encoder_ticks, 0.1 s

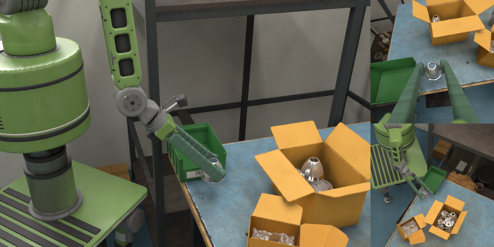R joints 102 60 114 121 40 7, 116 -613 101, 45 -51 -73, -75 -67 1, 57. Torso joints 102. Camera -699 -991 729, 76 44 -48, 49 -87 -1
3211,2728,3347,3420,2498,2130,57,102

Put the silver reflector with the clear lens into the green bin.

3191,2668,3405,3435,2495,2133,42,102
